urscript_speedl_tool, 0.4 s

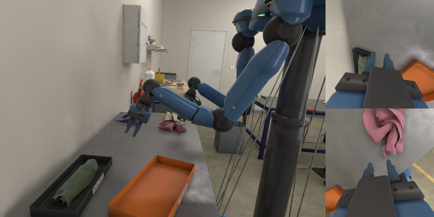R 137 357 1203, -24 97 3, 70 15 70, 40. L -124 338 877, -37 93 3, 92 38 -10, 27. Base. Camera 469, 1 24 97, 100 -5 0

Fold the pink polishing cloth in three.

speedl(in_tool([-0.029, 0.023, 0.028, -0.16, 0.51, -0.13]), a=5) # right
rq_move(184) # right
speedl(in_tool([0.000, 0.000, 0.000, 0.00, 0.00, 0.00]), a=5) # left
rq_move(182) # left
set_base([0.000, 0.000, 0.000])
